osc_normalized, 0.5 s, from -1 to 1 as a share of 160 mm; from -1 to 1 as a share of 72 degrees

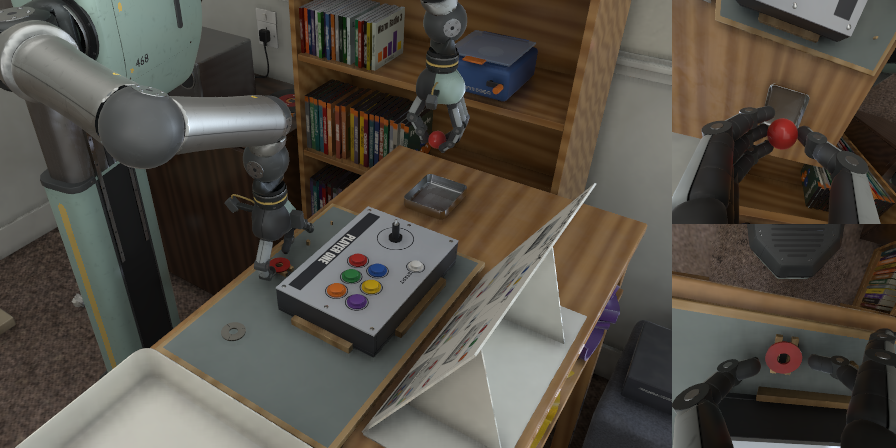R 404 -96 27, 0 4 -100, -7 100 4, 49, tips 0 -34 130, 23 97 134, 0 33 131, -23 102 129. L 606 213 180, 1 0 -100, -100 -3 -1, 30, tips 0 23 145, 23 -19 146, 0 -25 147, -23 -19 146. Base. Camera 911 -903 819, -34 72 -60, 91 41 -2

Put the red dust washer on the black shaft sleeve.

[0.001, 0.000, -0.040, 0.000, 0.000, 0.000, 0.35, 0.000, 0.032, -0.006, 0.000, -0.006, 0.005, 0.000, -0.032, -0.006, 0.000, 0.000, 0.000, 0.000, 0.000, 0.000, 0.000, 0.000, 0.000, 0.76, 0.000, 0.000, 0.000, 0.000, 0.000, 0.000, 0.000, 0.000, 0.000, 0.000, 0.000, 0.000, 0.000, 0.000, 0.000]
